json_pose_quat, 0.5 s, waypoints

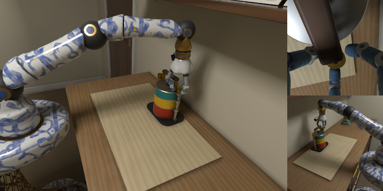R 694 -124 202, 9 -2 -100, 74 -67 8, 34, tips 0 -25 146, 22 12 146, -22 12 146. Base. Camera 242 -639 589, 39 74 -54, 90 -44 5
{"arm": {"position": [0.694, -0.124, 0.202], "rotation": [0.029, 0.913, 0.405, 0.037], "gripper": 0.034, "thumb": [0.000, -0.025, 0.146], "index": [0.022, 0.012, 0.146], "middle": [-0.022, 0.012, 0.146]}, "base": [0.000, 0.000, 0.000]}

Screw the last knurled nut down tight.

{"arm": {"position": [0.695, -0.125, 0.203], "rotation": [0.018, 0.776, 0.629, 0.048], "gripper": 0.036, "thumb": [0.000, -0.026, 0.146], "index": [0.022, 0.013, 0.146], "middle": [-0.023, 0.013, 0.147]}}
